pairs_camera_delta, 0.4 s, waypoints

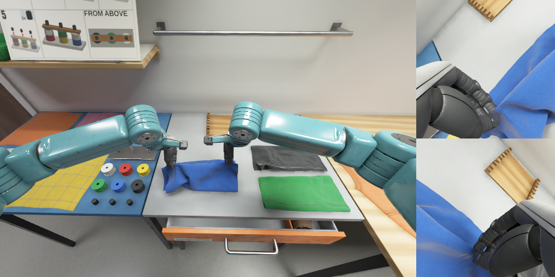R 70 79 549, 0 87 50, 1 -50 87, 0, tips 16 44 122, 21 55 125, 5 54 124. L -124 89 541, 0 87 49, -2 49 -87, 0, tips 16 -42 122, 21 -57 125, 4 -57 124. Base. Head 0 45. Camera 1292, 0 -71 -71

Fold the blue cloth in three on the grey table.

R: position x=+0 y=-2 z=+27 rotation rx=-4.3 ry=-0.3 rz=+0.3 grip=+1 thumb thumb_x=+1 thumb_y=+10 thumb_z=-4 index index_x=-1 index_y=-8 index_z=-3 middle middle_x=+0 middle_y=-2 middle_z=-1 | L: position x=+1 y=-3 z=+26 rotation rx=-4.6 ry=+0.0 rz=+0.0 thumb thumb_x=+0 thumb_y=-10 thumb_z=-4 index index_x=-1 index_y=+7 index_z=-3 middle middle_x=+0 middle_y=+2 middle_z=-1 | base forward=+0 left=+0 turn_left=+0.0 | head pan=+0.1 tilt=+0.0
